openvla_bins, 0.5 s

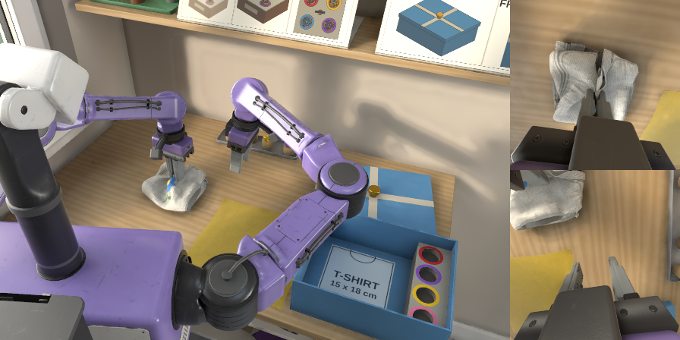R -40 -22 1197, -14 73 67, 37 -59 72, 45. L -210 11 1223, -1 77 64, 89 30 -34, 7. Base. Camera 841, 1 -77 -64

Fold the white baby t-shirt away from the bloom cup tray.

128 128 128 128 128 128 122 123 117 106 128 128 128 15 128 128 128
